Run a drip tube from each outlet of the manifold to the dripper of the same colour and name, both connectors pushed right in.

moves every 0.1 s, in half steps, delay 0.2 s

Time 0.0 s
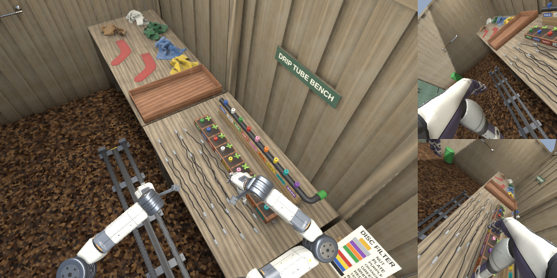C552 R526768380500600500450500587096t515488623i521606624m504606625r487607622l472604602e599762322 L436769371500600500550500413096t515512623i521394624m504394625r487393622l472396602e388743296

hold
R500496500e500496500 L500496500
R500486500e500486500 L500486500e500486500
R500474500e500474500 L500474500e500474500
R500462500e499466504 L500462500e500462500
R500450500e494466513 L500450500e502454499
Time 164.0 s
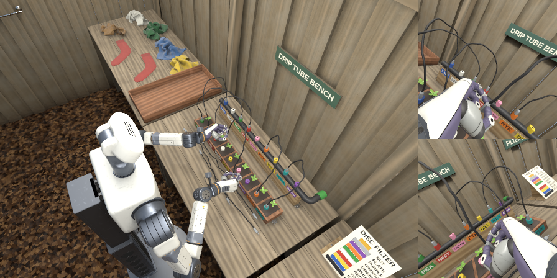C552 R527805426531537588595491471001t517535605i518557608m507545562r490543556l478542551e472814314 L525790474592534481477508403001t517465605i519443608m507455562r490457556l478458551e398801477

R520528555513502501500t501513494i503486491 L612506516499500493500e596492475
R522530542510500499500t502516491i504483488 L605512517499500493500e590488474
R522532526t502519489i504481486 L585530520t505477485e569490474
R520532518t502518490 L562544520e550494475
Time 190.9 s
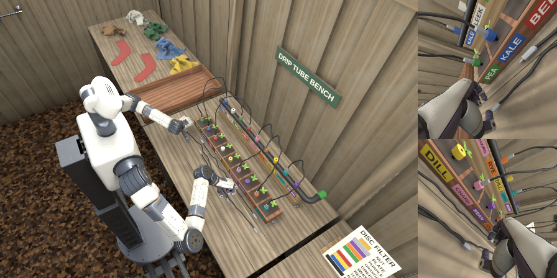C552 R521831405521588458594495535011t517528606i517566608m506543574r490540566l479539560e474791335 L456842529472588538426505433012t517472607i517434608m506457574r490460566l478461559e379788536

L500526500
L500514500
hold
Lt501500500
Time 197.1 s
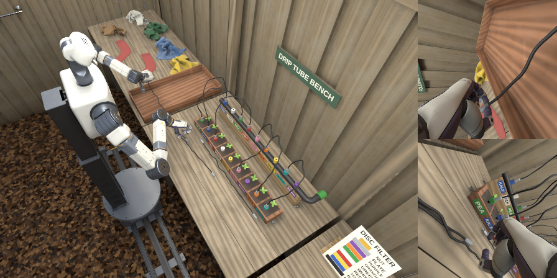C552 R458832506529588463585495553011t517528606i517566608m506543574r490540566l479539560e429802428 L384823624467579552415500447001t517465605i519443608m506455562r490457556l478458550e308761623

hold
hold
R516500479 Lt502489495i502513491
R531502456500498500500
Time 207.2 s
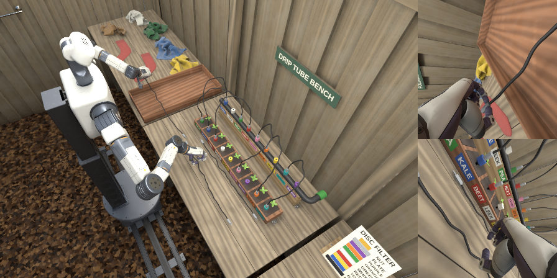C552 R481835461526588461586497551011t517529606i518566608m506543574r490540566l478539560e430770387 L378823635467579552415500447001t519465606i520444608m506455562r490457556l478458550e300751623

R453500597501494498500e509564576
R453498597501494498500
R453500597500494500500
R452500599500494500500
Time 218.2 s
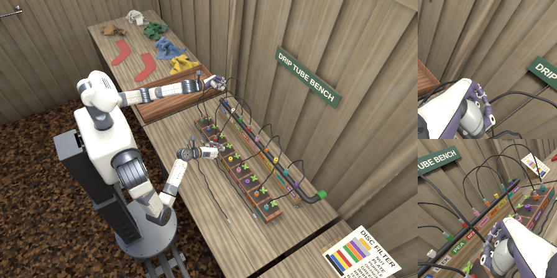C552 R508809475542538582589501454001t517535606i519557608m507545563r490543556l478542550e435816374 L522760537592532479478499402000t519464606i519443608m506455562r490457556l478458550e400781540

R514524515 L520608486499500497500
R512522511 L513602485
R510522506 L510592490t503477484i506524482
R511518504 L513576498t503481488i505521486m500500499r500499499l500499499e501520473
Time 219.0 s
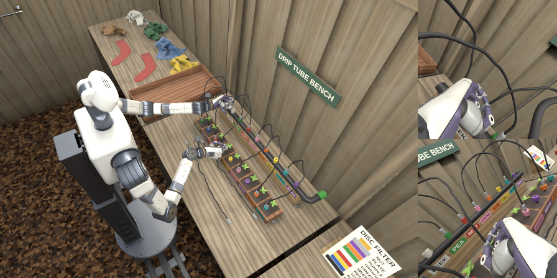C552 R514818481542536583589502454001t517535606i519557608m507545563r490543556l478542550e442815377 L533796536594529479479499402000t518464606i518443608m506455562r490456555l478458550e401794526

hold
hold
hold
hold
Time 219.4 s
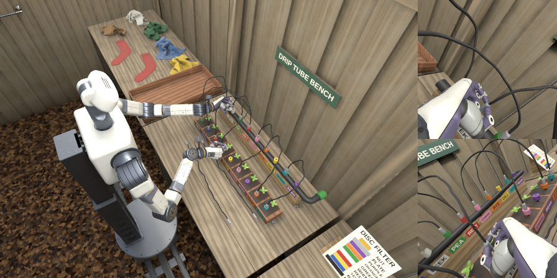C552 R515819482542536583589502454001t517535606i519557608m507545563r490543556l478542550e442815378 L534799536594529480479499402000t517464606i519443609m506455562r490456555l477457550e402795525

L499500502t503486493r500501501l501501500
R499500502
hold
hold
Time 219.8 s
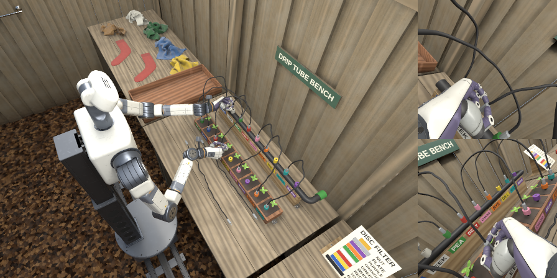C552 R515819482542536583589502454001t517535606i519557608m507545563r490543556l478542550e442815378 L534799536594529480479499402000t517464606i519443609m506455562r490456555l477458551e401795525

Rt502511495i503486490
hold
hold
R504506500498500499500 L500504504495500493500
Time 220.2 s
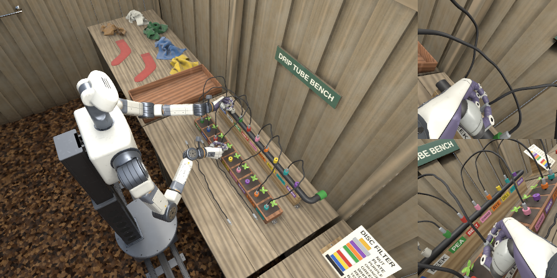C552 R514819482542536583589502454001t517535606i519557608m507545563r490543556l478542550e442815378 L533799537594529480479499402000t517464606i519443609m506455562r490457556l478458551e401795525

R507512499495500497500 L501508510490500485500
R510514499 L503512511492500486500
R510512499 L505510507495500493500
R509510500 L507510504
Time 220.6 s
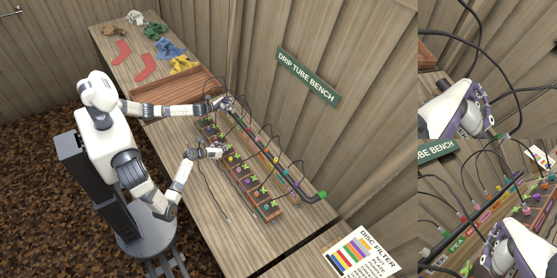C552 R515820482542537583589500454001t518535606i518557608m507545563r490543556l478542550e442815378 L534800538595524479479497402000t517464606i519443609m506455562r490457556l478458551e401796523

R507508504 L508506502
R505506503 L506506501
R503506502 L503506502
R502508501 L502508501
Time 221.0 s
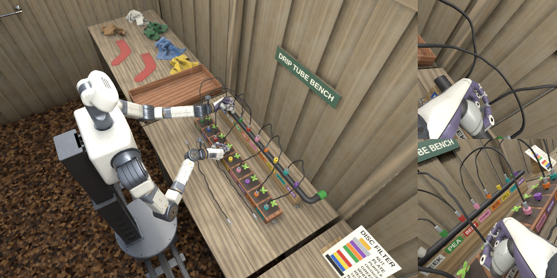C552 R517822482542537583589500454001t518535606i518557608m507545563r490543556l478542550e442815379 L535801539596520478479496402000t517464606i519443609m506455562r490457556l478458551e402797521

R500512500 L500510500
R497516501t501512495i503485490 L498514499
R497520501t501515493i504483488 L499518497t503485491i503516490
R496522502t501518491i504481485e500502500 L501522498t503482489i503519487
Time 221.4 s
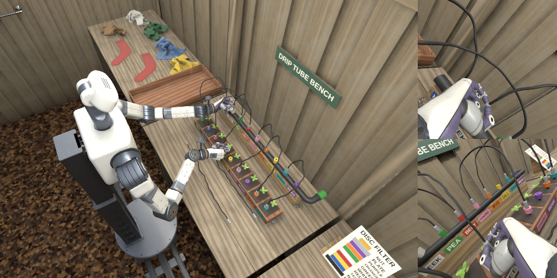C552 R517823482543537583589500454001t518535606i519556607m507545563r490543556l478542550e442815379 L535802539596520478479496402000t518464606i519443609m506455562r490457556l478458551e402797520

R498524503t502521489i505479483e500502500 L501524498t503479487i504521485
R498522503t503523487i506477480e500502500 L502524497t503477485i505523483
Rt503525485i506475478 Lt504475483i506525480
Lt504473480i506527477
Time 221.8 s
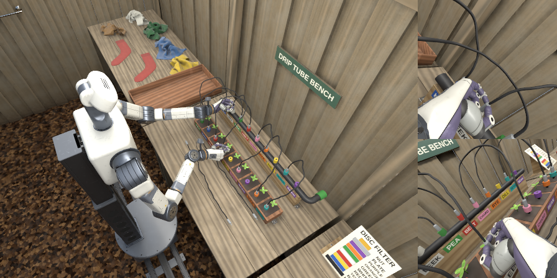C552 R517824482543536583589499454000t518535605i519557607m507545563r490543556l478542550e442815379 L535804538596519478479496402000t518464606i519443609m506455562r490457556l478458551e402798519

hold
Lt504473481
hold
hold
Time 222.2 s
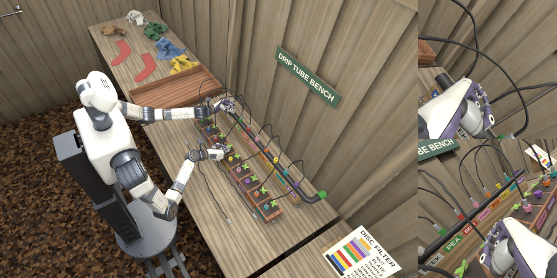C552 R517825483543536583589499454000t519536605i519557607m507545563r490543556l478542550e443815379 L535804538596519478479496402000t518463605i519443609m506455562r490457556l478458551e402798519

R500510500t501516492i504481487 L501508503t503482489i504520487
R501500498t500504498i501495497 L500500504t501495498i501506498
R501496498t500499500i500501500 L501496503t500502500i500499500e497492514
R501494498t500497500i500503500 L502494501501500503500t500503500i500496500e499490513
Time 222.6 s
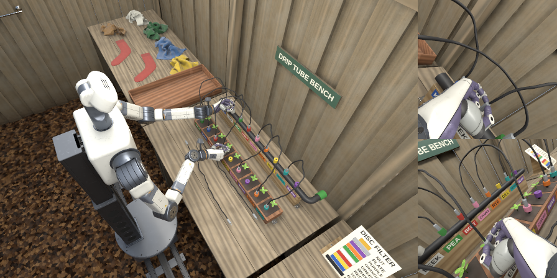C552 R517825482543537583589499454000t519536605i519557608m507545563r490543556l478542550e443815379 L535804538596520478479496402000t518463606i519443609m506455562r490457556l478458551e402798519

R503486499 L505488503502500508500t500504500
R504478500 L508482502504502516500i500498499
R503476499 L507480504505502524500
R500480500i500501500m500500501 L501482503504500525500t500499500i499499500m500501505r500501502l500501501
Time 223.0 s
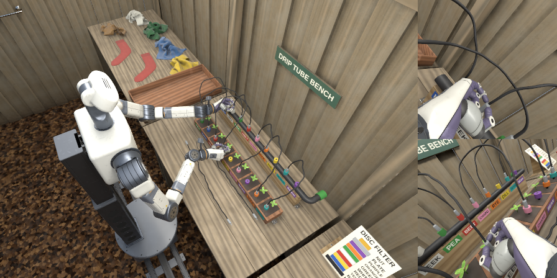C552 R517823482542537583589500454004t518533606i519560608m507545563r490543556l478542550e443815378 L535803539595523478479496402005t518467606i519439609m506455562r490457556l478458551e403796522

Rt500501500i500502500m500499505r500499502l500499503 L500488500503500515500t500499500i499499499m500501506r500502506l501502505
R500494500t499500501i499502500m500499506r500498506l501497504 Lm500500506r500501504l501501504
Rm500500506r500498505l501498506 L500500500m500500506r500501503l501501506
Rm500500506r500497504l500499503 Lm500500502r500502504
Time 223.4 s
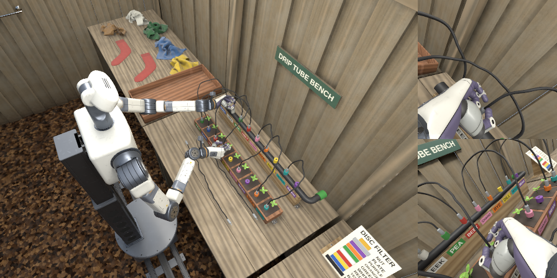C552 R517819482543537583589500454005t518533605i519561608m507544564r490543556l478541551e444815379 L536799539591537479479496402006t518468606i518438609m506456566r490458558l478460552e405790528

Rm500500505r500498503l500500502 Lm500500502l500501504
Rm500500502r500499503l500500502 Li500501500m500500502r500501503l500500502
R500502500m500500502l501499502
Rt500505500i501495500r500501503l501500503 Lt500496500i501505500m500501503r500499502
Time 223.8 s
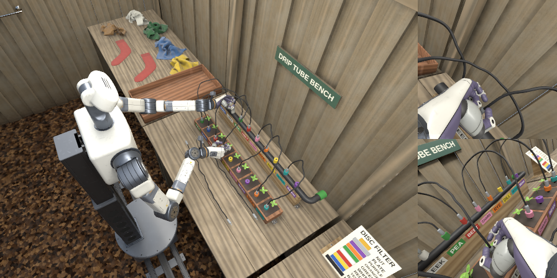C552 R518819482543537583589500454005t518532606i518562608m507543572r490539562l478539556e444815379 L536799539591537479479496402006t518468606i518437608m506456571r490461564l478461558e405790529

L500502500
R500502500i501495500 Li501505500
Ri500495500 L500504500i500505500
R500504500i500495500 Lt499498500i500505500
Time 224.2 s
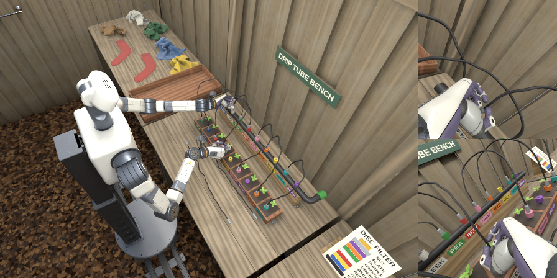C552 R518819482543537583589500454000t517536606i519559608m507543574r490540566l479539559e444815379 L536799539591537479479496402001t518465606i519441608m506457574r490460566l478461559e405790529

R500506500t500499500i500495500 L502506501499500502500t499500500i500505500
R500508500t500497500i501495499 L502508501t500503500i501505499
R500512500i501494499 L502514501i501505499
R502514501i501495498 L500516500i501505499
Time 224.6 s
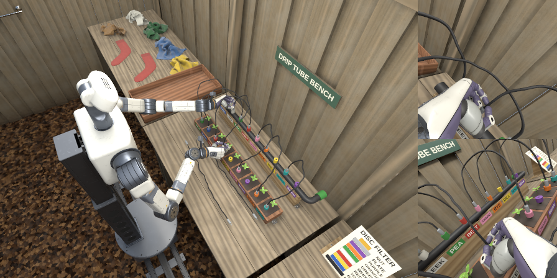C552 R518819482543537583589500454000t518536607i519554609m507543574r490540566l479539560e444815379 L536799539590537479479496402000t518464607i519446608m506457574r490460566l478461559e405790528

R502512501t499504498i500497498 L500512500t499496499i500502499
Rt501516492i503488491m500500498r500501498l500500498 L502510501t501484492i503511492m500500498r500500498l501500499
Rt502525484i505480483m500500497r500500497l500500497 Lt503474484i505520483m500500497r500500497l501500497
Rt503528480i506477479m500500497r500500497l501500497 Lt503471479i506524478m500500497
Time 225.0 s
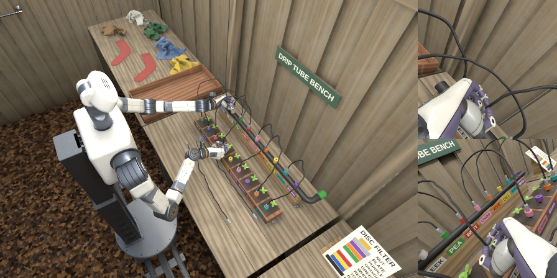C552 R517820482543537583589500454000t519534606i519551608m507543574r490540566l479539560e443815379 L536801539590537479479495402000t518467607i520450608m506457574r490460566l478461559e405790528

Rm500500497r500500497l501501497 Lm500500497r500500497l501500497
R505514499t503527481i506477480m500500497r500500497 L502514504t503472480m500500497r500500497
R508522498m500500497r500500497l500500498 L503522506m500500497l500500498
R513532498m500500497r500500497l500500498 L506534506m500500497r500500497l500500498
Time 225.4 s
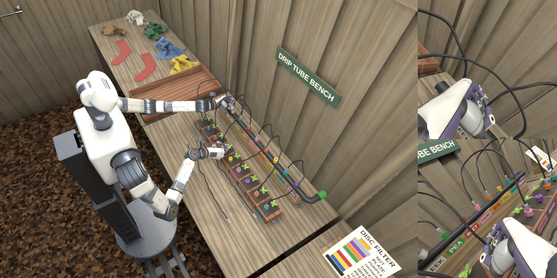C552 R517820482543537583589500454000t519537605i520550606m507544571r490540563l479539556e443815379 L536801539590537479479495402000t519464605i520450607m506457571r490460563l479461556e405790528

R513542501t503527481m500500497l500500498e504500500 L508546507m500500497l500500498e502506492
R515552502m500500497r500501497l500501498 L509558505m500500497r500499497l500499498
R517560503m500500497l500501498 L510570506m500500497l500499498
R515556502 L510572503r500499498
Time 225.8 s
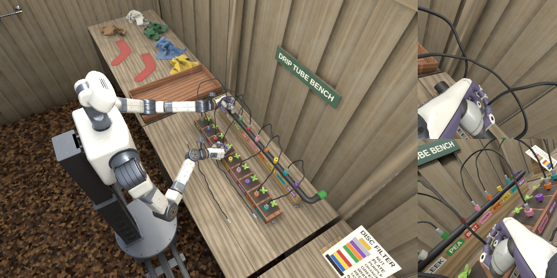C552 R518821482543535583589500455000t519537605i520550606m507544567r490540559l479540553e444815379 L536801540591536478478496402000t519463605i520449607m507457567r490460559l479461554e406790527

Rm500501498r500501499l500501499 Li506524481m500499498r500499498l500499499
Lt502474482l500499499
Rr499501499 Lt502474483m500499499r499499499
Rt502526483r499501499 Lm500499499r499498499
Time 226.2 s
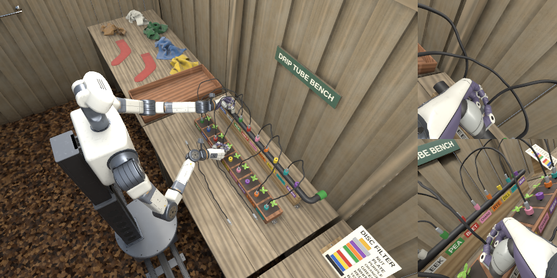C552 R518822482543535584589499455000t520538604i520550605m507544564r490541557l478541552e444814380 L536802540591535479478497402000t520462604i520449605m507456564r490459557l478459552e407790527

L508572502
Rr500501499 L509574500
L508576498
L508580498
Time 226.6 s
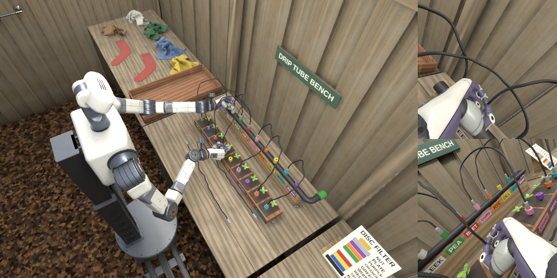C552 R518822482542535584589500455000t520538604i520550605m507545563r490542556l478542551e444815380 L536802540591535479478498402000t520462604i520449605m507455563r490457556l478459551e407790527

hold
hold
hold
hold
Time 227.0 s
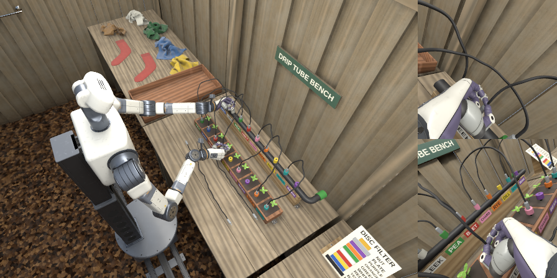C552 R518822482542535584589500455000t520538604i520550605m507545563r490543556l478542551e444815380 L536803539591535479478498402000t520462604i520450605m507455562r490457556l478459551e407791526

hold
R509532500i505478482 L504542505i505523482
R502510501t501519489i503485489m500500502r500499502l500500501 L502514504t501484494i503513493m500501503r500501502l500501501
R500502500t499504500i500502499m499500504r500498506l501498505 L502502504t498506507i498489506m500502507r500502506l501501503e489496512
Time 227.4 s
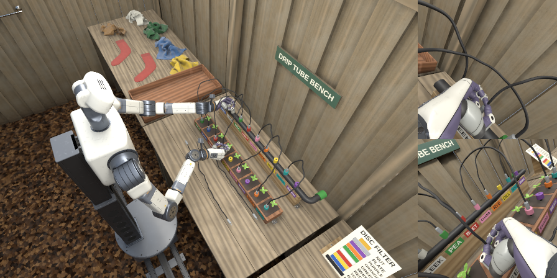C552 R518822482542535583589500455000t520538604i520550605m507545563r490543556l478542551e444815380 L536803539591535479478498402000t519462604i520450605m507455562r490457556l478459551e407791526

R497496501t498493503i498514502m499499510 L496492502t496524508i495470508m500502510r500501506l501502507
R492494493t498490503i497516501l501498506 L479490500t495526508i496466507m500500505r500501508l501501504
R489494487t498488503i497515501r500500502e495498484 L461488496t496520502i497473503m500499505r500501505
R484494479t499494500i499505501m500500502r500500502l500500503e495498476 L443484491502500501500t498509500i499491500l500500502
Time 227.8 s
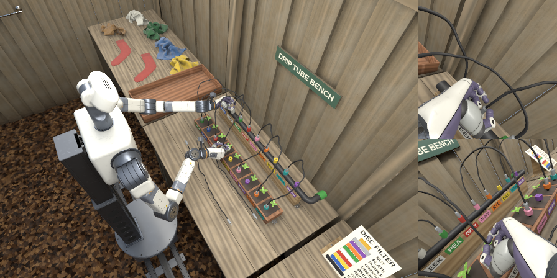C552 R517821482542538582589500454001t518535606i519558607m506544570r490541561l479540556e443815379 L535801539590538479479495402016t517476612i516431613m507457571r490459562l479460556e405790529

R481494477500500500500t500499499m500500501r500500502e490498473 L436478480501502505500t500503500i500500499l500501502
R478494474t500502499i500498500m500500501r500500502e485498473 L434472467502502508500t501501500i500503500l500500502
R477494471496500502500r500500502e486500471 L437468457502502513500l500500502
R478492469491500504500e493498473 L440472452504500514500
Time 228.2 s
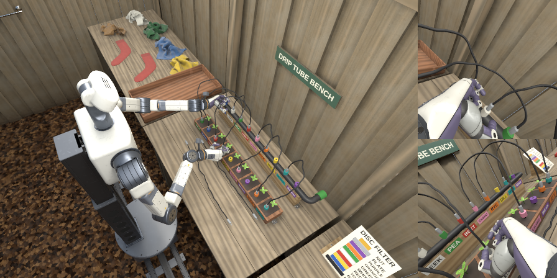C552 R514820478542538582589500454013t517527607i517567608m506543574r490541564l479539559e442815375 L523797537589540479479496402039t514490613i515416614m507456574r490460566l478461558e396792533

R478490469487500506500i500499500r500500501e498498476 L439478454503500515500
R480488475484500507500e503496483 L435486456503502515500l501500500
R482490476483500509500 L430492458503502515500
R484490479483500509500 L430498458504502514500e469500510
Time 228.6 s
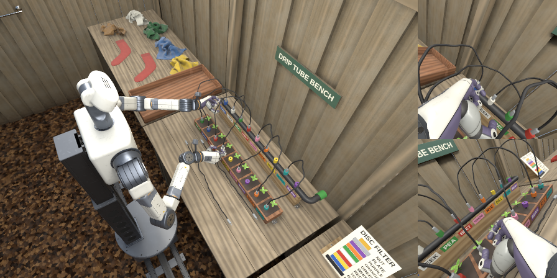C552 R509818471541544580589500454011t517528607i517566608m506543574r490541565l479539559e440815369 L510792527585549480479496402038t515490613i515417614m507456574r490460566l478461560e389791536

R485490478483500509500 L430502458503502515500e473500510
R485488478483500509500 L431508459504500518500e477500508
R485490478483500509500 L431512459504500521500e480502503
R487490479484500507500 L433516460504502521500e483502502
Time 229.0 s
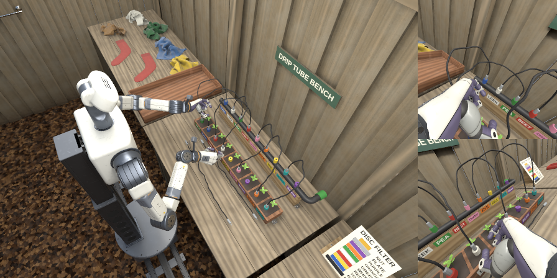C552 R506816466538556574589500454011t517529607i517566608m506543574r490541566l479539559e441814367 L495792519579558480479496402038t515490613i515417614m507456574r490460566l479461560e382791539

R488492481484500507500 L434522462504502521500e487504499
R488492484487500506500 L441522466504502521500e490506497
R489492487490500506500 L451520472504502518500e496504495
R493496492494500503500 L473512482503500511500e499502497
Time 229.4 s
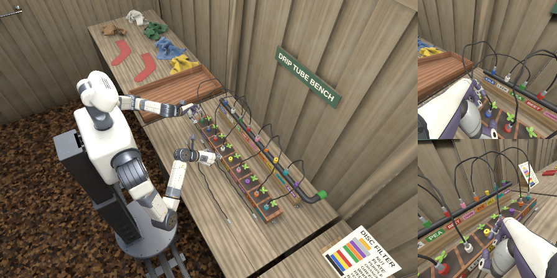C552 R503814462535566567589500454011t517529607i517566608m506543574r490541566l479539559e442814367 L481795511570569482479496402038t515490613i515417614m507456574r490460566l479461560e379792539

R498500496 L491506495501500505500
L500500500
hold
hold
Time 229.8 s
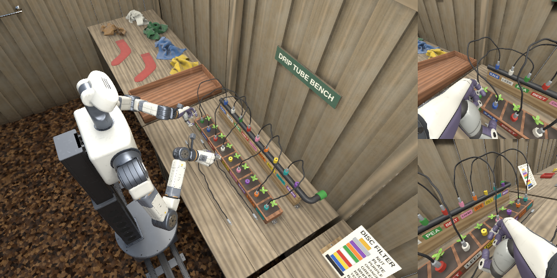C552 R501813460533569564589500454011t517529607i517566608m506543574r490541566l479539559e443814367 L476797508565574483479496402038t515490613i515417614m507456574r490460566l479461560e378792539

hold
R500506484484490500500 L486512513510510510500t502488493i502511493
R500512468467480497500 L472526530520520521500
R499516453456472496500 L457536543530528528500t501490495i501510495
R497520448452468496500e549468443 L453540547534534533500t501493498i501506499
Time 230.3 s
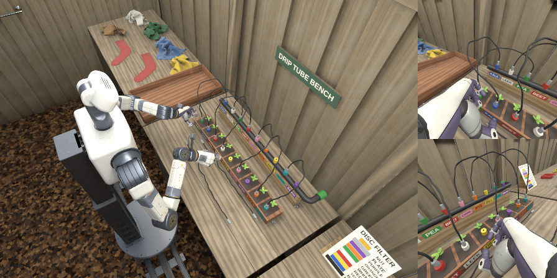C552 R501814459532572562590498456011t517528607i517566608m506543574r490541566l479539559e444813366 L475798509562576483476498403033t516487612i515420613m507456574r490460566l479461560e377791540

R498520443447466495500e551462442 L450542547536536534500t501493500i501505500
R498522443445464496500e549460447 L450544547537536537500t500498500i500501500
R496522447446464497500e543460453 L448546546537534537500t500497498i501508497m500500499r500500499l500500499
R496522447447466495500e538460457 L449546549538534535500t500500499i500502500m499500500r500500501l500501500
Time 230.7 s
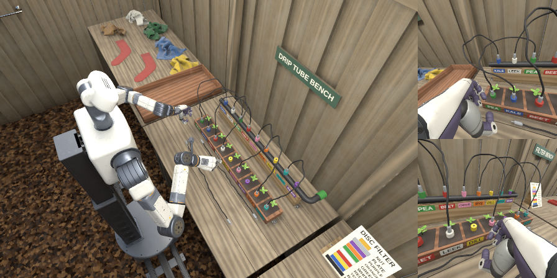C552 R501818448523588541597484480011t517528607i517566608m506543574r490541566l479539559e453807355 L464807518540591491454512412015t517474607i517432608m507456574r490460566l479461560e367782549

R495524444446466494500 L449546549538536535500t500499499i500502499r500500501l500500501
R494524446446466494500 L448546546535536536500t501489496i502510496m500500498r500500498l500500499
R494526446445464496500 L447548545537536537500t500500501i500500501m500500501r501500500l500499500
R495526449446466497500 L449548545536534534500t500502502i499497502r500500501
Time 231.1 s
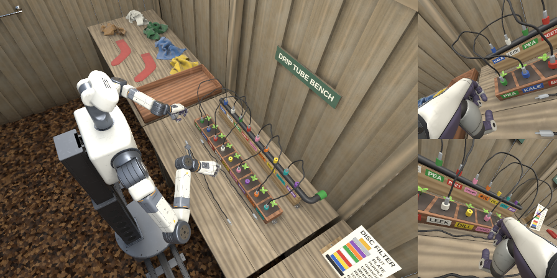C552 R500823435520597510597479512011t517528607i517566608m506543574r490541566l479539559e461799346 L453816529516598509430518431011t517472605i518436607m506456574r490460566l479461560e358772554

R495524451451468497500 L453544542532532532500r500500501
R495522456458472497500 L458538538530528528500t500502501
R496516463465478496500 L467530530524522523500
R497512473473484499500 L474524522518516517500
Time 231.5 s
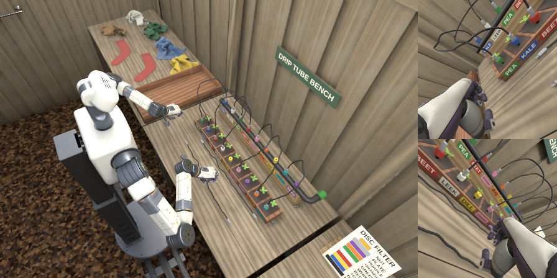C552 R499828423525594478590487542011t517528607i517566608m506543574r490541566l479539559e466792340 L441826539496594533412512455010t517471606i518436608m506456574r490460566l478460560e351766556

R499508486487490499500 L486514513508510509500
R499504495496496500500 L495506504
hold
hold
